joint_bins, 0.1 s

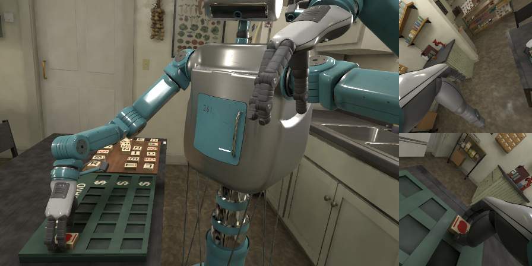R joints 46 16 -44 71 50 -58 -23, 559 -76 795, 0 0 -100, 61 79 0, 36, tips 15 21 124, 21 71 126, 4 72 125. L joints 68 73 -18 131 83 -105 46, 387 339 1183, 0 0 -100, -100 0 0, 96, tips 15 12 123, 21 -106 124, 4 -106 125. Torso joints 319. Base. Camera 709 509 1234, -68 -69 -27, -73 68 9

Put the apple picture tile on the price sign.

128 128 128 127 128 129 127 54 128 128 128 128 128 128 128 128 128 128 128 128 128 128 128 128 255 128 128 128 128 128 128 128 128 128 128 128 128 128
